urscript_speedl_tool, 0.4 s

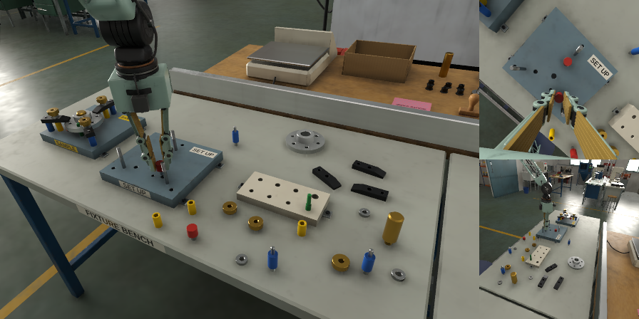R -234 495 704, 0 100 0, 99 0 11, 23. Base. Camera 579, -3 58 81, 100 5 0

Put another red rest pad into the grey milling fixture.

speedl(in_tool([0.000, 0.000, 0.015, 0.00, 0.00, 0.00]), a=5)
rq_move(236)
set_base([0.000, 0.000, 0.000])
